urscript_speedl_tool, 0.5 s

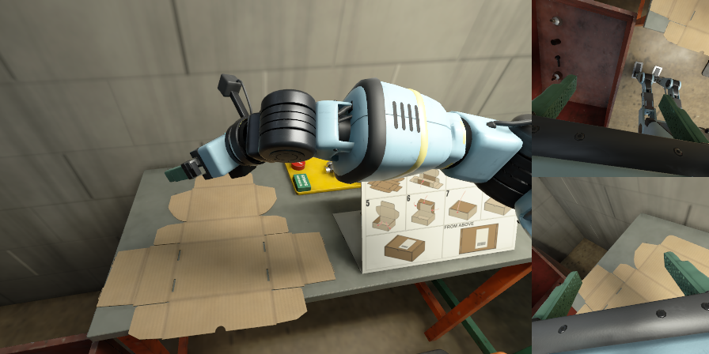R -121 257 358, -71 54 45, 56 5 82, 110. L -411 164 59, 0 100 0, 98 0 18, 110. Base. Head -10 40. Camera 551, 0 64 77, 100 0 0

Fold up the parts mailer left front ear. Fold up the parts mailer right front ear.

speedl(in_tool([-0.242, 0.029, -0.059, -0.31, -0.91, 0.94]), a=5) # right
rq_move(0) # right
speedl(in_tool([0.000, 0.000, 0.000, 0.00, 0.00, 0.00]), a=5) # left
rq_move(0) # left
set_base([0.000, 0.000, 0.000])
set_head([0.00, 0.00])
